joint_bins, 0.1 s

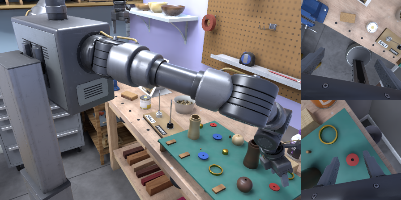R joints 74 82 -106 86 -39 -17 -49, 436 -702 115, 33 -27 -91, -64 -77 0, 52. L joints 135 26 -130 89 -74 40 144, 554 289 468, 0 0 -100, 0 -100 0, 110. Torso joints 926. Base. Camera -319 -783 725, 65 61 -45, 69 -72 1

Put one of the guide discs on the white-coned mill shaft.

124 126 127 125 133 129 128 121 128 128 128 128 128 128 128 255 128 128 128 128
